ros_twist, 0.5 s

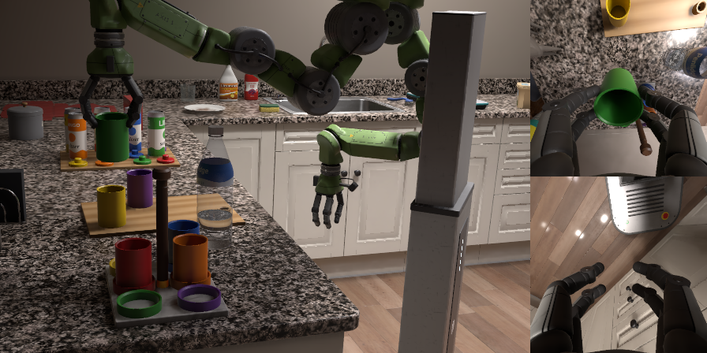R 246 -199 810, 0 0 -100, 12 99 0, 40, tips 18 -28 147, 18 28 146, -18 28 146, -18 -28 146. L 487 543 1211, -1 1 -100, -80 -60 0, 51, tips 19 34 146, 18 -33 146, -18 -35 146, -18 34 146. Base. Camera -341 1667 1471, 38 -89 -26, -92 -40 3

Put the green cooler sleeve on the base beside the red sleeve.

right_twist: {linear: {x: 0.000, y: 0.000, z: 0.000}, angular: {x: 0.00, y: 0.00, z: 0.00}}
right_gripper: {position: 0.040}
right_thumb: {thumb_x: 0.000, thumb_y: 0.000, thumb_z: 0.000}
right_index: {index_x: 0.000, index_y: 0.000, index_z: 0.000}
right_middle: {middle_x: 0.000, middle_y: 0.000, middle_z: 0.000}
right_ring: {ring_x: 0.000, ring_y: 0.000, ring_z: 0.000}
left_twist: {linear: {x: -0.156, y: 0.236, z: -0.009}, angular: {x: 0.03, y: 0.05, z: 0.26}}
left_gripper: {position: 0.036}
left_thumb: {thumb_x: 0.000, thumb_y: 0.000, thumb_z: 0.000}
left_index: {index_x: 0.000, index_y: 0.000, index_z: 0.000}
left_middle: {middle_x: 0.000, middle_y: 0.000, middle_z: 0.000}
left_ring: {ring_x: 0.000, ring_y: 0.000, ring_z: 0.000}
cmd_vel: {linear: {x: 0.000, y: 0.000}, angular: {z: 0.000}}
